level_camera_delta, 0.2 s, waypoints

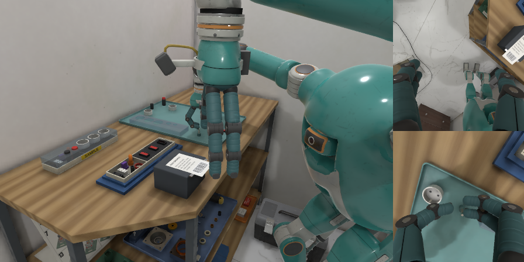R 29 403 897, 1 100 -1, -100 1 -3, 14, tips 0 -16 129, 12 15 131, -12 15 130. L 30 174 342, 0 100 0, -13 0 99, 126, tips 0 75 145, 12 -74 147, -12 -74 147. Base. Camera 462, 1 42 91, 100 -3 0

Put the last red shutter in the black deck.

R522501518500465500501t500500500i500499500m500499500 L500500500
